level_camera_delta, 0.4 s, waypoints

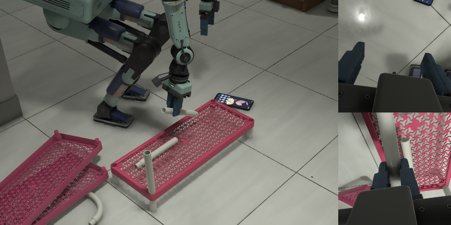R -12 1016 1398, -15 98 -8, 68 4 -74, 21. L 136 926 1868, 0 100 0, -32 0 -95, 94. Camera 1222, -2 59 81, 100 3 0

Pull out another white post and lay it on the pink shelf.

R563557555529497465479 L500500500
